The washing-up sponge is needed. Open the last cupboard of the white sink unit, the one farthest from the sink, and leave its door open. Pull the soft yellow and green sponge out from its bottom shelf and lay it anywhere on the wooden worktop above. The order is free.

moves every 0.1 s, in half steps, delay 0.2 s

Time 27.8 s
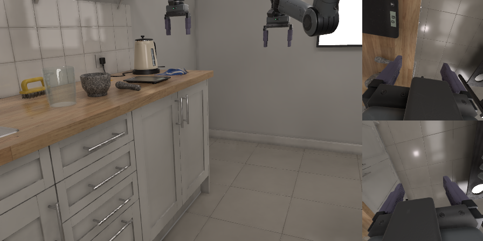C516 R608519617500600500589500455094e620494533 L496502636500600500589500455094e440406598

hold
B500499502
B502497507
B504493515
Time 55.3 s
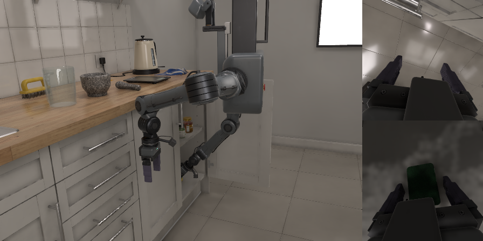C516 R477744745436573523534500594081e566637703 L466638539500600500524500597094e515542492

R504502498
hold
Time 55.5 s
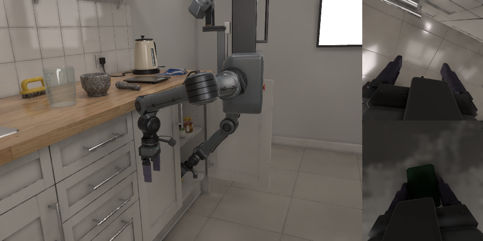C516 R477744744436573523534500594053e566637703 L466638539500600500524500597094e515542492

hold
hold
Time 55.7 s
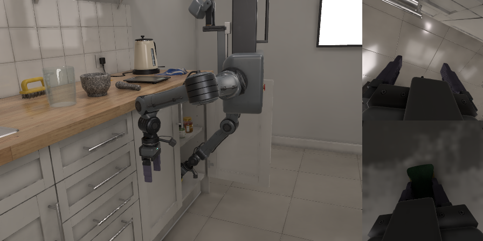C516 R477744745436573523534500594044e566637703 L466638539500600500524500597094e515542492

hold
R512478496
R520454491
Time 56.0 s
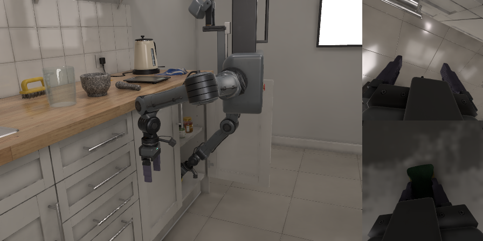C516 R477744745436573523534500594044e566637703 L466638539500600500524500597094e515542492

R527444490
R523448492
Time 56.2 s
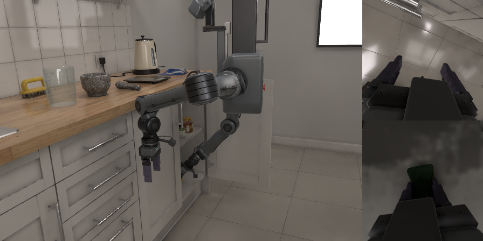C516 R479739744436573523534500594043e574638699 L466638539500600500524500597094e515542492

R510466497
hold
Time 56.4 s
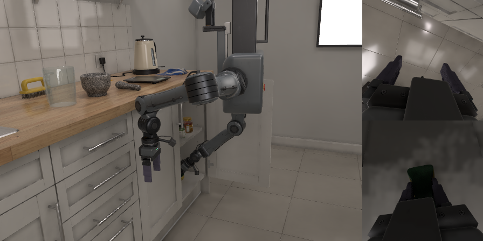C516 R482733743436574523535500594043e581638697 L467638539500600500524500597094e515542492

hold
hold
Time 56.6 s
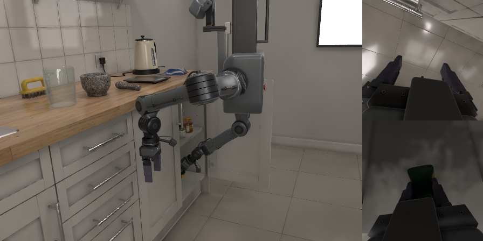C516 R483731743436573523535500594043e583638696 L467638539500600500524500597094e515542492

hold
hold
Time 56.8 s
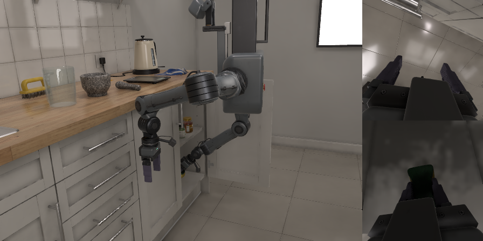C516 R482731743436573523535500594043e583638696 L466638539500600500524500597094e515542492

R502500499
R502502499
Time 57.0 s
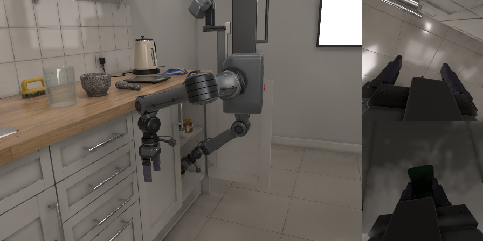C516 R482731743436573523535500594043e583638696 L466638539500600500524500597094e515542492

hold
hold
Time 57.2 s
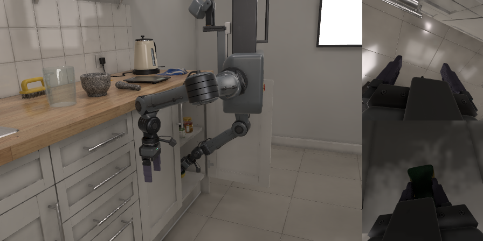C516 R482732743436573523535500594043e583638696 L466638539500600500524500597094e515542492

hold
B498501500
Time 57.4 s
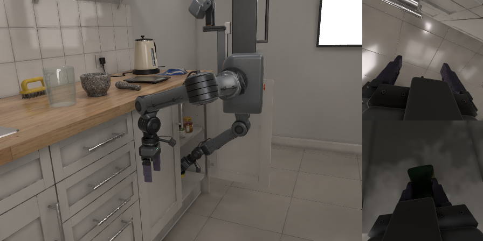C516 R483732742436573523534500594043e583638696 L466638539500600500524500597094e515542492

B491503499
R502500499 B482506498
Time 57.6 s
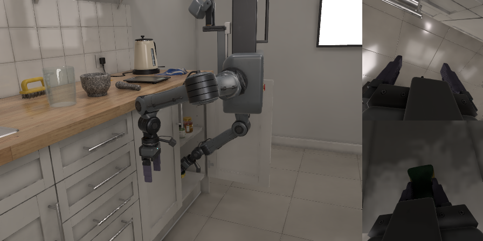C516 R483732743436573523534500594043e583638696 L466638539500600500524500597094e515542492

B472509497
B464513496
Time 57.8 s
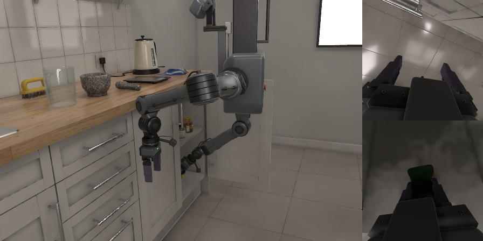C516 R485731742436573524535500594043e586638694 L468637538500600500525500597094e518541490

B456516495
B450518495
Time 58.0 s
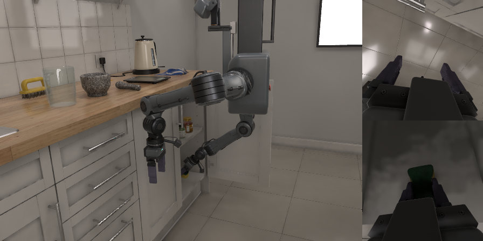C516 R496731736436573524535500593043e593638689 L477638533500600500525500597094e524541486

B445519495
B441520494
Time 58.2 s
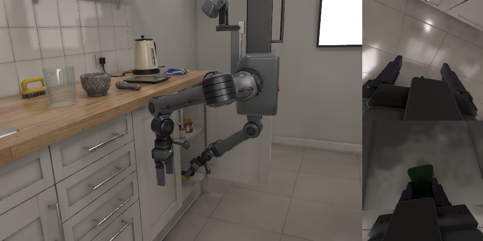C516 R504731731436573524536500593043e604638683 L484638528500600500526500597094e533541480

B438521493
B436522493
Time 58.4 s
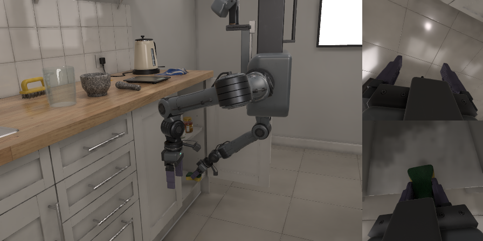C516 R516731724437573525537500593043e616638675 L495638521500600500527500596094e543541473

B437522494
B439522494
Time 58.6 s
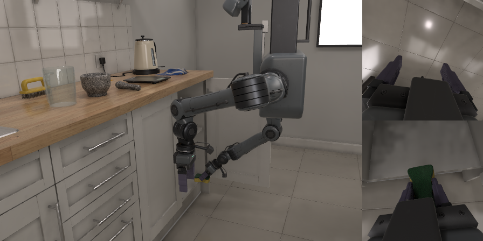C516 R530732717437573526538500593043e629638666 L507638514500600500528500596094e554541465

B442521494
B446519494
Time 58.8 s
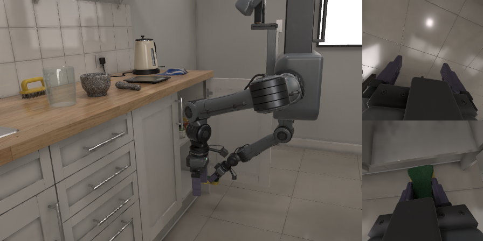C516 R544732709437573526539500592043e641638658 L518638506500600500529500596094e564542457

B452517495
B459514496
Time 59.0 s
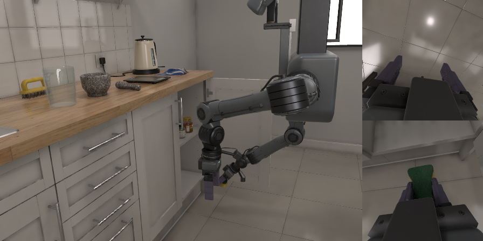C516 R555732701437573527540500592043e652638650 L528638499500600500530500595094e574542450

B467511497
B475509497
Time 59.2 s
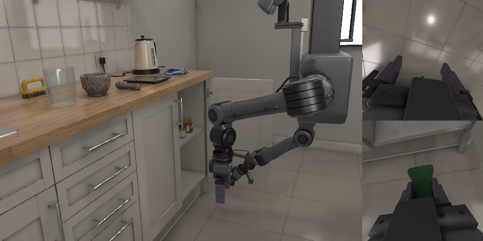C516 R566732695438573527540500592043e661638644 L537638493500600500530500595094e581542445

B484506498
B493502499
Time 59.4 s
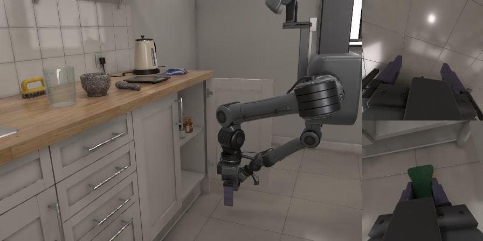C516 R570732693438573527541500591043e666638640 L540638491500600500531500595094e585542441

hold
hold
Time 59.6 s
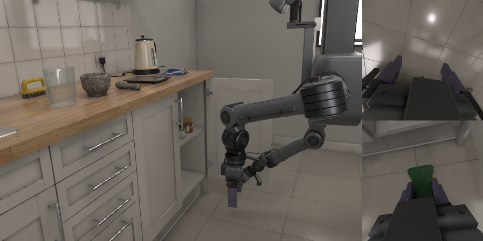C516 R572732691438573528541500591043e668638639 L542638490500600500531500595094e587542440

hold
hold
